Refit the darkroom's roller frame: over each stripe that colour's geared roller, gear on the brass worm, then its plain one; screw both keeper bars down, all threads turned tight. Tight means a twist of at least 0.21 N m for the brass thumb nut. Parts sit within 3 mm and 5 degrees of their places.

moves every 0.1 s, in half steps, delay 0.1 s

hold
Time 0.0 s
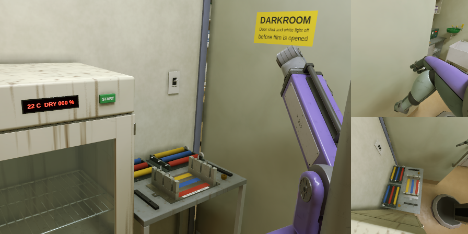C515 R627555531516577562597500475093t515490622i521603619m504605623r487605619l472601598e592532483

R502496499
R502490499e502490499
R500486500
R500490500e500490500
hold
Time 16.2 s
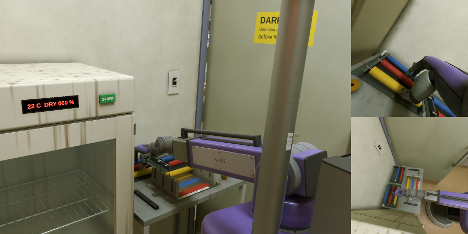C515 R462649567478593529441464573036t515522622i524574623m506573623r492532578l482532570e507606515

hold
R503498498
hold
hold
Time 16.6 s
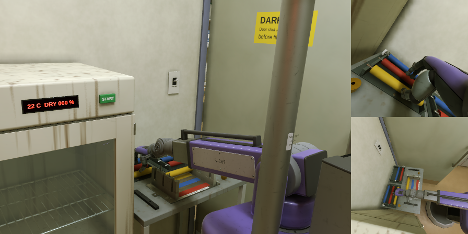C515 R462650567477593528442464573036t515522622i524574623m506573623r492532578l482532570e507607515

hold
hold
hold
R497516507
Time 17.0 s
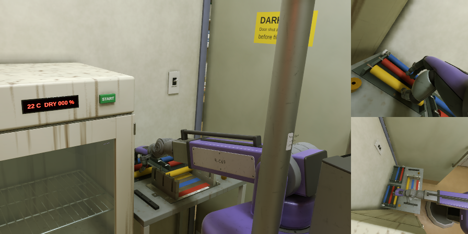C515 R462650567477593528442464573036t515522622i524574623m506573623r492532578l482532570e507607515

R494532512
R489544515
R490542514
R493536510
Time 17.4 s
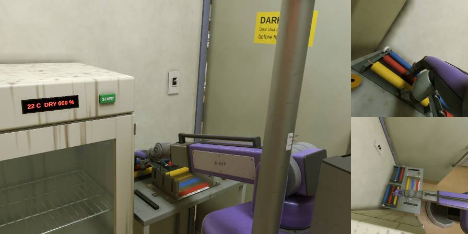C515 R460656569477593528442464573036t515522622i524574623m506573623r492532578l482532570e505612517

R496524508
R500512503
R501504502
hold
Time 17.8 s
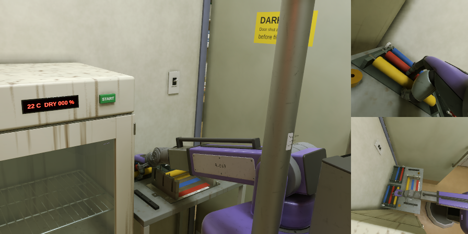C515 R459661571477593528442464573036t515523622i524574623m506573623r492532578l482532570e504617519

hold
Rt500503500i499498500m500496500
Rt500504500i499496500m500494500
hold
Rt500499500i500497500m500494500
Ri500497500m500494500
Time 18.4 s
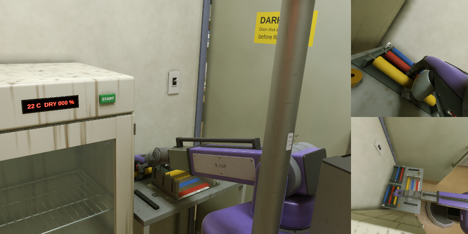C515 R459661571477593528442464573030t515524622i523570623m506568623r492532578l482532570e504617519

Ri500497500m500494500
Ri500497500m500497500
Ri500497500m500500499
Ri500497500
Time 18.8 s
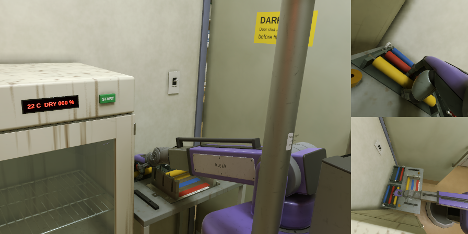C515 R459661571477593528442464573027t515523622i523566623m506563624r492532578l482532570e504617519

Ri500496500
hold
Ri500496499
Rt500506499i500498499m500498499
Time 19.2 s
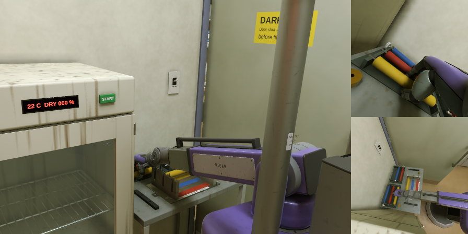C515 R459661571477593528442464573026t515523622i524563623m506564623r492532578l482532570e504617519

Rt501514497i499495499m500494498r500499496l501499497
Rt502522493i499492498m500490496
Ri499490497r500499496l502499496
R502486499t502521493i498489497m499489496r500499496l502500496
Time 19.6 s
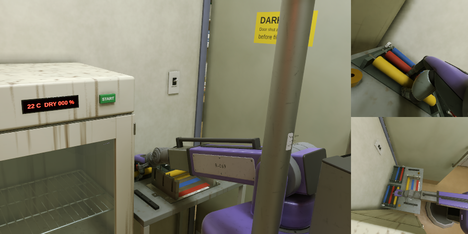C515 R459661571477593528442464573022t516526621i524563623m507563622r492531575l482532568e504617519

R502464499r500499496l502500496
R506442498501498502500r500499496l501499496
R514424500502498503500r500499496l501499496
R539424499505500504500
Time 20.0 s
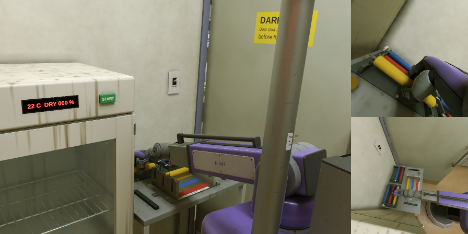C515 R459654571477593528441463572022t516526622i523563623m506563622r492530571l483531562e504613519

R572440501505500504500r500499496l500500497
R599458501
R608464504502500503500r500499496l500500498
R607468502
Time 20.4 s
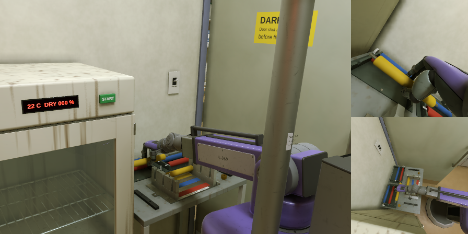C515 R476642571475592531442460571022t516526622i523563623m506562623r492528567l483530558e520603517

R607468502r500500497l501501499
R607470502
R603470503499500498500
R587486502t501521494r499501498
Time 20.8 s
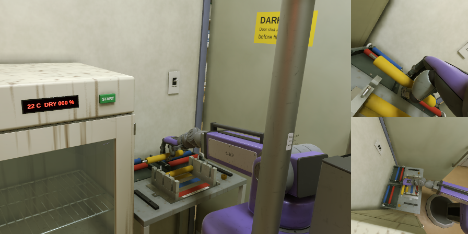C515 R497637572474592531442460571022t516526622i523563623m506562623r492528565l483531557e538598516

R560512501
R530526501
R513518501
hold
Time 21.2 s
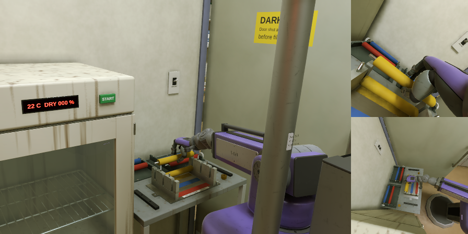C515 R504640572474592531442460571022t515525622i523563623m506562622r492529565l483531557e544600516

hold
hold
R500506497
R500516497500500497500
R500522497
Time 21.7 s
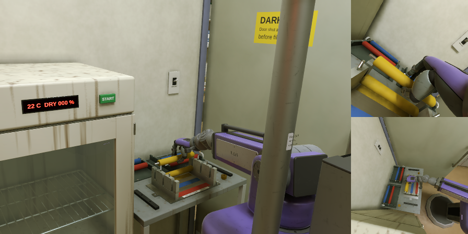C515 R505641572475592531442460571022t515525622i523563623m506562622r492529565l483531557e544601515

R500524497
R502528499
R502530499
R503526500
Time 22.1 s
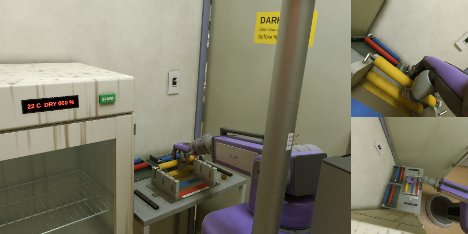C515 R504646571476592531442461571022t515525622i523563623m506562622r492529565l483531557e543605515

R502522499
R502512499
hold
hold
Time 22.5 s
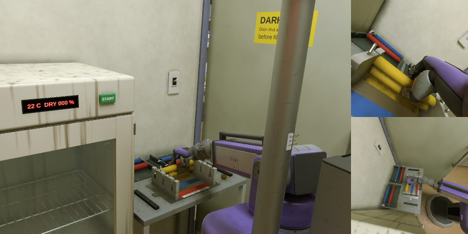C515 R504651572476592531442461571022t515525622i523562623m506562623r492529565l483531557e543609516

R502498499t501516495i500493498m500492497
R502498499499500498500t500506499i500498500m500497499r500500499l500499500
R502498499496500498500t500499500i500501500m500501500r500500501l500500501
Rr499500500l501500500
R503498498496500498500t500499500i499501500m500501500r500500499l500501500
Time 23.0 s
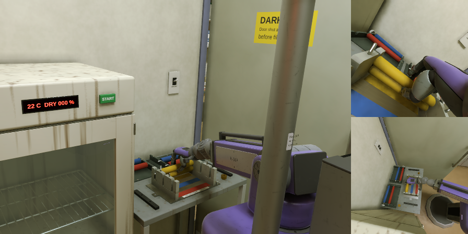C515 R505651572477593530441462572024t515524622i523564623m506564623r492529565l483531557e543608516

R503498498498500497500r500500499
R502498499498500497500t500497500i500503500m500503500
R502498499t500496499i500508499m500508499r500500503l500499504
R503494498t500498499i501508499m500508499r500501506l500500509
